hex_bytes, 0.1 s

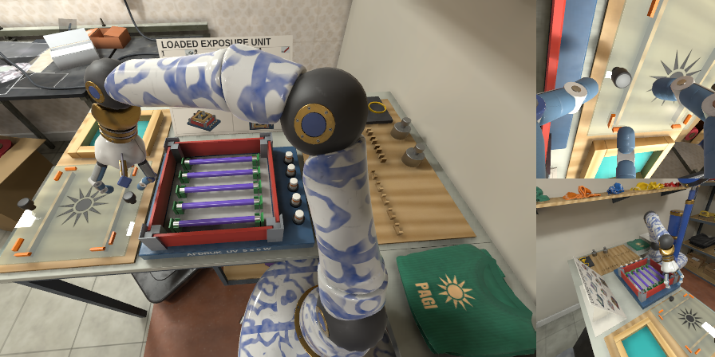R -333 436 322, -37 93 -5, -92 -36 13, 54, tips 0 -36 147, 30 18 146, -30 18 146. Base. Head -5 53. Camera 579, 0 80 60, 100 0 0

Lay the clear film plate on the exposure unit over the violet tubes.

7C385488E7D68157449E6800800800800800800800800800800800800800800
